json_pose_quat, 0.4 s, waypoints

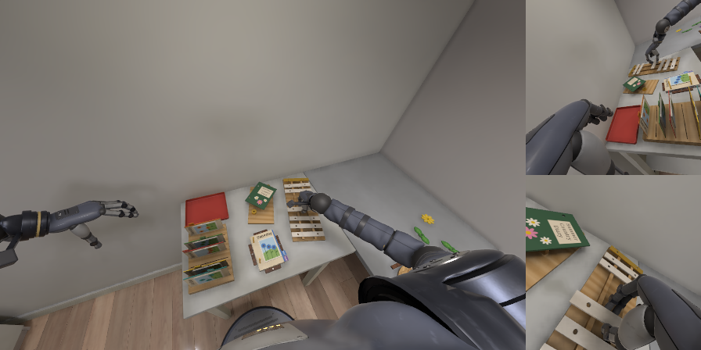R 489 -340 59, 0 0 -100, 96 -28 0, 18, tips 15 30 124, 23 62 125, 7 63 125, -10 41 59, -22 41 53. L 484 314 281, 0 -24 -97, -51 84 -21, 96, tips 15 12 123, 21 -106 124, 4 -106 125, -13 -107 122, -28 -104 102. Base. Camera 126 -25 771, 64 -21 -74, -31 -95 0
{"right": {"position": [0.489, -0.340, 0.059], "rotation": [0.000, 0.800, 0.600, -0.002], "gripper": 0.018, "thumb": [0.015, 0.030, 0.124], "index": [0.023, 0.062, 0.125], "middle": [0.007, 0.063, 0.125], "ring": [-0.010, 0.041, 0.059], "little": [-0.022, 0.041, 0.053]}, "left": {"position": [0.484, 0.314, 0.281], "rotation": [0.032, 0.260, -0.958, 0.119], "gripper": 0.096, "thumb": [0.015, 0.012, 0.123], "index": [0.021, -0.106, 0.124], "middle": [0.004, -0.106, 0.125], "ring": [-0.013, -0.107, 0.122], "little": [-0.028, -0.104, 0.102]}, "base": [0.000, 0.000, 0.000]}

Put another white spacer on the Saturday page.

{"right": {"position": [0.463, -0.278, 0.102], "rotation": [0.000, 0.648, 0.762, -0.002], "gripper": 0.003, "thumb": [0.016, 0.037, 0.123], "index": [0.023, 0.059, 0.124], "middle": [0.007, 0.061, 0.124], "ring": [-0.010, 0.041, 0.060], "little": [-0.021, 0.041, 0.054]}}
